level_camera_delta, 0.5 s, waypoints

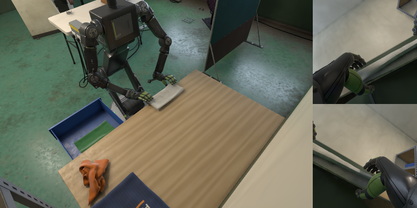R -90 1052 939, 76 26 -60, 18 -97 -19, 66, tips 15 6 124, 21 88 125, 4 87 125, -12 88 122, -27 88 109. L 69 1053 1089, 54 27 -80, -18 96 20, 66, tips 15 -6 124, 21 -87 125, 4 -87 125, -12 -88 121, -27 -90 109. Base. Camera 1849, -3 76 65, 100 5 0

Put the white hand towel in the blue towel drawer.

R502499498501501499490t500506500i500495500m500495500r500495500l500498500 L501499499500499500490t500494500i500506500m500505500r500505500l500504500
